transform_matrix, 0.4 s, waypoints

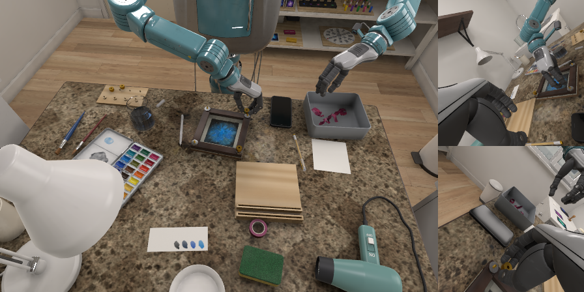R 461 111 70, 0 0 -100, 0 100 0, 9, tips 15 34 124, 24 57 125, 6 60 125. L 472 325 186, 22 -26 -94, -61 71 -34, 36, tips 14 -21 124, 21 -72 126, 4 -72 125. Base. Camera 1071 98 672, -60 -8 -80, -12 99 0
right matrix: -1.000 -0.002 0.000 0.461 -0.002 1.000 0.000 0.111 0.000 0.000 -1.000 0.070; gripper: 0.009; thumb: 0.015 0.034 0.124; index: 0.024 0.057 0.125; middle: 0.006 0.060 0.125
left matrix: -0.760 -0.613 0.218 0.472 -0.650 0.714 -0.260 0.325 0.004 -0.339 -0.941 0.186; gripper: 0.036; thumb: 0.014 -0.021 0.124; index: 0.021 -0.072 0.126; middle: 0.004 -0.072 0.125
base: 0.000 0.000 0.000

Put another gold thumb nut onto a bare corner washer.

right matrix: -1.000 -0.003 0.005 0.463 -0.003 1.000 0.004 0.112 -0.005 0.004 -1.000 0.064; gripper: 0.000; thumb: 0.016 0.044 0.122; index: 0.023 0.053 0.123; middle: 0.006 0.054 0.123
left matrix: -0.760 -0.613 0.218 0.472 -0.650 0.713 -0.261 0.325 0.004 -0.340 -0.940 0.186; thumb: 0.015 -0.021 0.124
